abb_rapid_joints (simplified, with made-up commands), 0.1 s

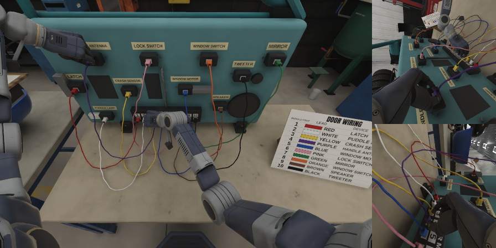R joints -34 42 6 58 16 -47 -83, 627 155 149, 71 0 -71, 0 100 0, 9, tips 16 30 124, 15 65 125, 6 43 74, -10 41 66, -22 39 59. L joints 43 87 -33 45 85 -93 -106, 655 364 447, 66 2 -75, 2 100 5, 4, tips 17 -34 124, 16 -59 125, 7 -45 63, -10 -43 56, -22 -42 51. Torso joints 591. Base. Head 0 48. Camera 112 2 710, 67 0 -75, 0 -100 0
T_ROB_R: MoveAbsJ [-34.5,42.4,6.2,57.6,15.8,-46.9,-82.8], v10, fine, tool0;
T_ROB_R: g_MoveTo 9.4;
T_ROB_R: Set_thumb [15.6,29.9,124.0];
T_ROB_R: Set_index [15.2,65.1,125.5];
T_ROB_R: Set_middle [6.1,43.4,73.8];
T_ROB_R: Set_ring [-10.0,40.6,65.9];
T_ROB_R: Set_little [-21.7,39.0,59.3];
T_ROB_L: MoveAbsJ [42.6,87.4,-33.3,44.9,85.4,-93.3,-105.8], v10, fine, tool0;
T_ROB_L: g_MoveTo 3.5;
T_ROB_L: Set_thumb [17.2,-33.8,124.0];
T_ROB_L: Set_index [15.7,-59.2,125.3];
T_ROB_L: Set_middle [6.9,-45.4,62.8];
T_ROB_L: Set_ring [-9.8,-42.8,55.8];
T_ROB_L: Set_little [-21.6,-41.8,50.5];
Set_torso [590.7];
Set_base [0.0,0.0,0.0];
Set_head [0.0,48.0];

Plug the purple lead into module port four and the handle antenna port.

T_ROB_R: MoveAbsJ [-34.0,43.5,6.1,54.9,16.6,-45.5,-83.9], v150, fine, tool0;
T_ROB_R: g_MoveTo 9.5;
T_ROB_R: Set_thumb [15.8,30.1,124.0];
T_ROB_R: Set_index [14.9,65.3,125.2];
T_ROB_R: Set_middle [5.7,43.5,73.2];
T_ROB_R: Set_ring [-10.0,40.6,65.4];
T_ROB_R: Set_little [-21.4,39.2,59.3];
T_ROB_L: MoveAbsJ [42.5,87.4,-33.3,44.7,85.3,-93.1,-105.9], v10, fine, tool0;
T_ROB_L: g_MoveTo 0.0;
T_ROB_L: Set_thumb [20.2,-63.9,110.9];
T_ROB_L: Set_index [21.6,-30.3,111.3];
T_ROB_L: Set_middle [6.8,-45.5,63.0];
T_ROB_L: Set_ring [-10.0,-42.9,56.6];
T_ROB_L: Set_little [-21.2,-41.8,50.3];
Set_base [0.1,0.0,0.0];
Set_head [0.2,48.0];
